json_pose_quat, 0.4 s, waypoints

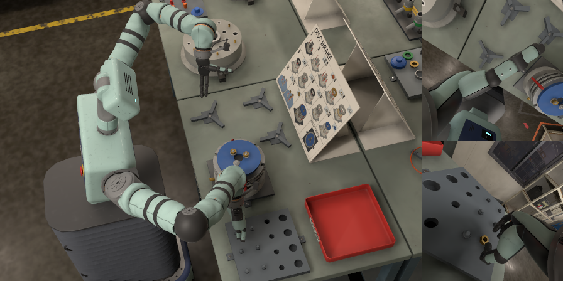R 414 -357 920, 0 0 -100, -14 -99 0, 17, tips 14 19 91, 14 59 91, 5 36 63. L 419 111 1112, -21 -89 -41, 9 -44 89, 71, tips 101 -4 42, 19 -89 104, 4 -85 108. Base. Camera 246 -1158 2545, 8 59 -80, 97 -23 -7
{"right": {"position": [0.414, -0.357, 0.920], "rotation": [0.001, 0.998, -0.069, -0.001], "gripper": 0.017, "thumb": [0.014, 0.019, 0.091], "index": [0.014, 0.059, 0.091], "middle": [0.005, 0.036, 0.063]}, "left": {"position": [0.419, 0.111, 1.112], "rotation": [0.529, 0.841, -0.018, -0.112], "gripper": 0.071, "thumb": [0.101, -0.004, 0.042], "index": [0.019, -0.089, 0.104], "middle": [0.004, -0.085, 0.108]}, "base": [0.000, 0.000, 0.000]}

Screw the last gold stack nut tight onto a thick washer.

{"right": {"position": [0.415, -0.356, 0.917], "gripper": 0.016, "thumb": [0.014, 0.020, 0.090]}, "left": {"position": [0.419, 0.112, 1.112], "index": [0.019, -0.090, 0.104], "middle": [0.004, -0.086, 0.107]}}
